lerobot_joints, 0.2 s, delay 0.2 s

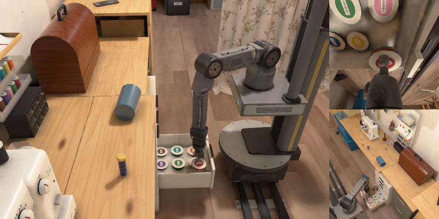R joints -26 80 5 99 -36 0 -41, 379 218 318, -2 10 -100, -97 -23 0, 0. Torso joints 252. Base. Camera 561 1288 1470, 0 -80 -60, -100 1 -1
{"j1.pos": -26.4, "j2.pos": 80.1, "j3.pos": 5.3, "j4.pos": 98.6, "j5.pos": -35.6, "j6.pos": -0.3, "j7.pos": -40.6, "grip.pos": 0, "t1.pos": 252.2, "forward.pos": 0.0, "left.pos": 0.0, "turn_left.pos": 0.0}

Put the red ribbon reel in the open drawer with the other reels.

{"j1.pos": -26.1, "j2.pos": 93.4, "j3.pos": 5.5, "j4.pos": 84.8, "j5.pos": -36.4, "j6.pos": 0.2, "j7.pos": -41.2, "grip.pos": 0, "t1.pos": 252.2, "forward.pos": 0.0, "left.pos": 0.1, "turn_left.pos": 0.0}
